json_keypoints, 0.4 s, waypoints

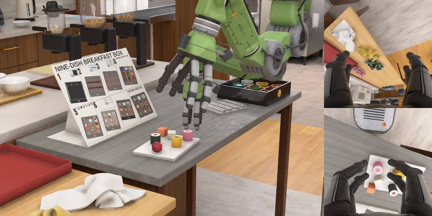R 376 76 75, 0 0 -100, -13 99 0, 45, tips 18 -31 147, 18 31 147, -18 31 147, -18 -31 147. L 254 634 322, 27 26 -93, -69 72 0, 126, tips 18 74 147, 18 -74 147, -18 -74 147, -18 74 147. Base. Camera -78 1765 642, 30 -91 -28, -95 -32 0
{"right": {"points": [375.4, 76.0, 194.7, 379.9, 43.5, 74.7, 371.6, 108.3, 74.6], "thumb": [18.4, -30.6, 146.5], "index": [18.4, 30.8, 146.7], "middle": [-18.4, 30.6, 146.8], "ring": [-18.4, -31.0, 146.7]}, "left": {"points": [221.7, 602.6, 432.8, 203.6, 686.3, 321.4, 305.1, 581.2, 321.8], "thumb": [18.4, 74.0, 146.6], "index": [18.4, -74.1, 146.5], "middle": [-18.4, -74.1, 146.5], "ring": [-18.4, 74.1, 146.5]}, "base": [0.0, 0.0, 0.000]}

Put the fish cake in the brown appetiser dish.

{"right": {"points": [375.0, 75.0, 167.7, 379.6, 42.8, 47.7, 371.4, 107.0, 47.7], "thumb": [18.4, -30.4, 146.5], "index": [18.4, 31.4, 146.7], "middle": [-18.4, 30.0, 146.8], "ring": [-18.4, -30.4, 146.7]}, "left": {"points": [221.8, 602.6, 432.9, 203.7, 686.2, 321.5, 305.1, 581.1, 321.8]}, "base": [0.0, -0.1, 0.000]}
